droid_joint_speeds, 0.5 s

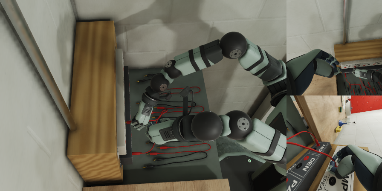R joints 135 9 5 82 -28 -17 -82, 651 -125 272, 55 -7 -83, 14 99 0, 0, tips 15 31 90, 16 45 92, 5 36 62, -8 34 55. L joints 154 -1 33 49 30 -63 29, 585 27 587, 4 -61 -79, -92 -33 20, 9, tips 13 -29 105, 18 -50 105, 3 -50 105, -10 -51 102. Torso joints 751. Base. Camera 639 380 1363, -2 -50 -87, -100 6 -1

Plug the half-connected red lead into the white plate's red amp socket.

[-0.01, 0.00, 0.00, -0.02, 0.00, -0.01, 0.01, 1.00, -0.001, 0.000, 0.002, 0.000, 0.000, 0.002, 0.000, 0.000, -0.009, 0.000, 0.000, -0.005, 0.00, 0.00, 0.00, 0.00, 0.00, 0.00, 0.00, 0.89, 0.000, 0.000, 0.000, 0.000, 0.000, 0.000, 0.000, 0.000, 0.000, 0.000, 0.000, 0.000, 0.000, 0.000, 0.000, 0.000]
